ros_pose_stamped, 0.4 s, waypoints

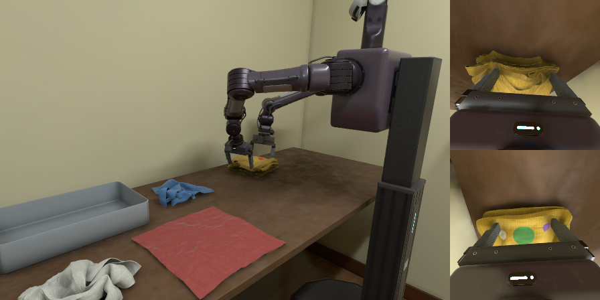R 585 -78 843, -5 20 -98, -97 -24 0, 110. L 556 119 854, 9 -37 -93, 97 24 0, 110. Base. Camera -360 1147 1271, 68 -69 -25, -70 -71 2
right_pose: {position: {x: 0.5848, y: -0.0778, z: 0.8427}, orientation: {x: -0.782, y: 0.614, z: 0.081, w: 0.064}}
right_gripper: {position: 0.1099}
left_pose: {position: {x: 0.5563, y: 0.1191, z: 0.8545}, orientation: {x: 0.604, y: 0.773, z: -0.119, w: 0.152}}
left_gripper: {position: 0.1097}
base: {forward: 0.0000, left: 0.0000, turn_left: 0.000}

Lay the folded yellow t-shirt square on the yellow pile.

right_pose: {position: {x: 0.5851, y: -0.0783, z: 0.8412}, orientation: {x: -0.782, y: 0.614, z: 0.080, w: 0.064}}
right_gripper: {position: 0.1100}
left_pose: {position: {x: 0.5534, y: 0.1247, z: 0.8703}, orientation: {x: 0.605, y: 0.773, z: -0.118, w: 0.151}}
base: {forward: -0.0001, left: 0.0001, turn_left: 0.000}
